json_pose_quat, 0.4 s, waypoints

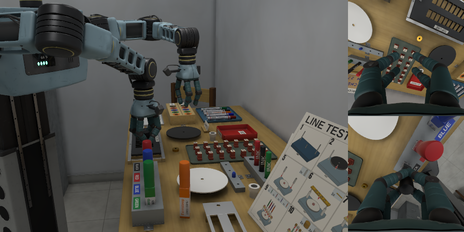R 342 124 138, 0 0 -100, -39 -92 0, 0, tips 19 0 127, 19 6 132, -19 4 130, -19 -4 130. L 382 340 217, 0 0 -100, -82 57 0, 25, tips 19 21 131, 19 -21 132, -19 -21 132, -19 21 132. Base. Camera 865 -627 487, -47 84 -29, 88 48 -2
{"right": {"position": [0.342, 0.124, 0.138], "rotation": [0.001, -0.980, 0.197, 0.000], "gripper": 0.000, "thumb": [0.019, 0.000, 0.127], "index": [0.019, 0.006, 0.132], "middle": [-0.019, 0.004, 0.130], "ring": [-0.019, -0.004, 0.130]}, "left": {"position": [0.382, 0.340, 0.217], "rotation": [0.003, -0.462, 0.887, 0.001], "gripper": 0.025, "thumb": [0.019, 0.021, 0.131], "index": [0.019, -0.021, 0.132], "middle": [-0.019, -0.021, 0.132], "ring": [-0.019, 0.021, 0.132]}, "base": [0.000, 0.000, 0.000]}

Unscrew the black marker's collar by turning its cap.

{"right": {"position": [0.343, 0.124, 0.138], "rotation": [0.001, -0.937, -0.349, 0.000], "thumb": [0.019, 0.031, 0.099], "index": [0.019, -0.043, 0.071], "middle": [-0.019, -0.043, 0.073], "ring": [-0.019, 0.042, 0.074]}, "left": {"thumb": [0.019, 0.020, 0.131]}}
